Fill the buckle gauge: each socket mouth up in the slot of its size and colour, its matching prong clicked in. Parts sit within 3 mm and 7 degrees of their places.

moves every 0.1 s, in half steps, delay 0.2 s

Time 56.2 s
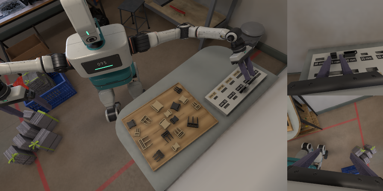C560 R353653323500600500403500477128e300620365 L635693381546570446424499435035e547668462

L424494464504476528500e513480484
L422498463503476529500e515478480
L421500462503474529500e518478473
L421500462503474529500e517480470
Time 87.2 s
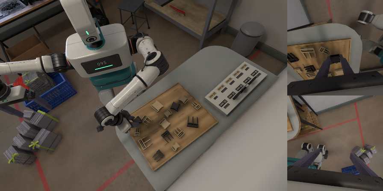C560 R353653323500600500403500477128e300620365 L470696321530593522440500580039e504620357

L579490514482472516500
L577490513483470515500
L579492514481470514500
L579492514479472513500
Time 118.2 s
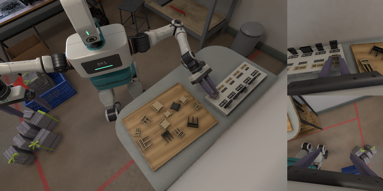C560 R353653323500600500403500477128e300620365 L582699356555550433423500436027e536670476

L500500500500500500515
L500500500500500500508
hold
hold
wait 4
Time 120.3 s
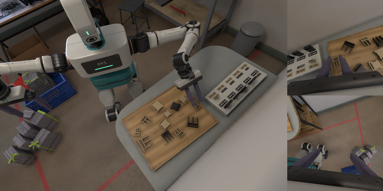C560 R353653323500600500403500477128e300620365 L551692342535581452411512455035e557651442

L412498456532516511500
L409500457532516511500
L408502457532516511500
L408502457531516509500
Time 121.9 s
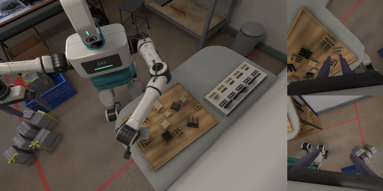C560 R353653323500600500403500477128e300620365 L472695308505593535400502509035e501635352

hold
L501500498500500500500
hold
hold
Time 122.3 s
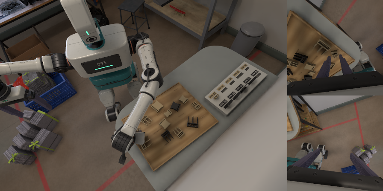C560 R353653323500600500403500477128e300620365 L469697307504592539401500511035e495637350

L501510498
L502520496
L501524498
L500522500
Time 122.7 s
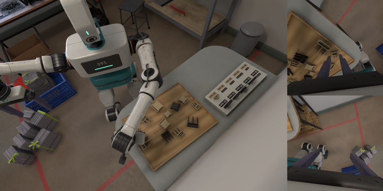C560 R353653323500600500403500477128e300620365 L469698307504592539401500511035e495638350

L500516500
L500510500
L500504500
hold
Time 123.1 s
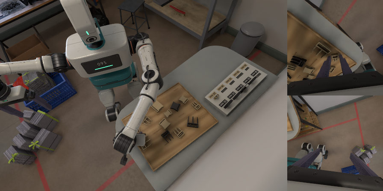C560 R353653323500600500403500477128e300620365 L469703306504592539401500511035e495640349

L500500500500502500465
hold
L500500500
hold
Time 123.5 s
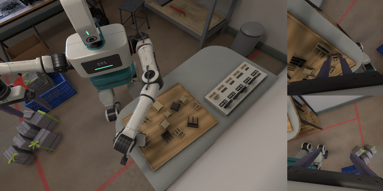C560 R353653323500600500403500477128e300620365 L469703306504592539401500511035e495640349

hold
hold
L500498500
L500492500
L500484500
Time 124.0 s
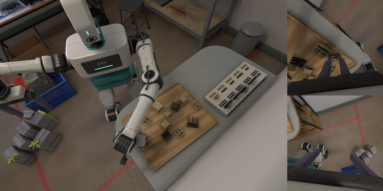C560 R353653323500600500403500477128e300620365 L469703306504592539401500511027e495640349

L500480500
L500480500
L500488500
hold
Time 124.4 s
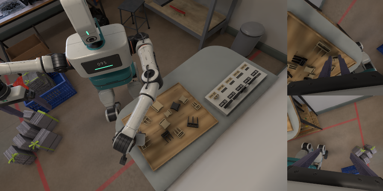C560 R353653323500600500403500477128e300620365 L469700306504592539401500511027e495639350

hold
L514492504494496500500
L528484510488494502500
L548480516481490503500
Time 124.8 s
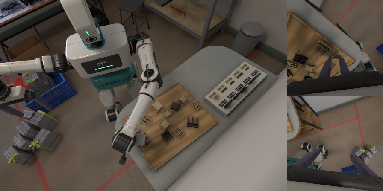C560 R353653323500600500403500477128e300620365 L469699306504592539401500511027e494638350

L562482522478488501500
L579482529473486502500
L590482534470484500500
L594482535468482499500
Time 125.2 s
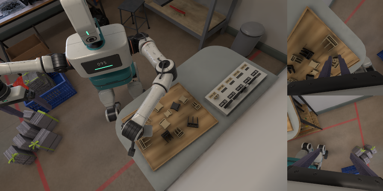C560 R353653323500600500403500477128e300620365 L479695309502596526400501505027e514633357

L593484537466482499500
L593486537467484497500e586498615
L593486537469484496500
L591486536470482494500
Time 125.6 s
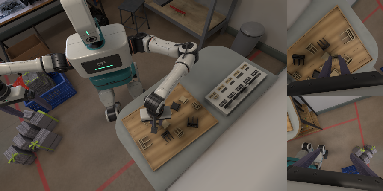C560 R353653323500600500403500477128e300620365 L496692316500600505400500493027e540630379

L590488538468482493500
L590490538467484490500
L589490540467482490500
L588490539470482489500
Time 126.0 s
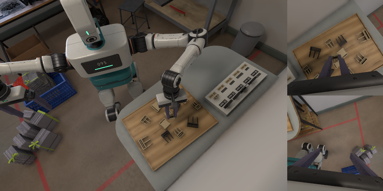C560 R353653323500600500403500477128e300620365 L519688325505597476402500479027e554634404

L586490538470482489500
L585492540469482487500
L584494542469482485500
L582494541469482485500
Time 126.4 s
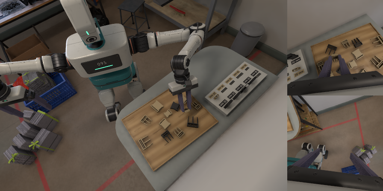C560 R353653323500600500403500477128e300620365 L538686333517588454406500466027e558645430

L582492541469484485500e463560597
L582494543470484483500e455560592
L580496542470482483500e448554587
L578498542471482481500e443548578
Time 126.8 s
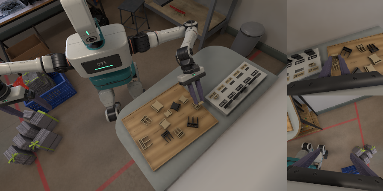C560 R353653323500600500403500477128e300620365 L556685342532572439411500454027e553658453

L575500543474482480500e443544569
L566502539477484484500e447538554
L552504531482488486500e456534538
L537508520488492488500
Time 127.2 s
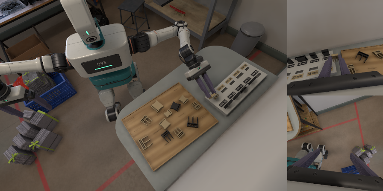C560 R353653323500600500403500477128e300620365 L574684351550552430418501442027e541669471

L522512514491494492500
L510508507
hold
L500500500
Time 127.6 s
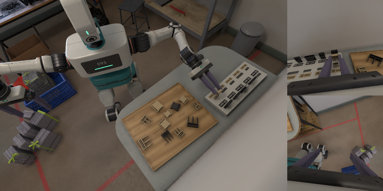C560 R353653323500600500403500477128e300620365 L582686356558540429422501437027e533675477

hold
L500502500
L500506500
L500508500499498502500
L500510500
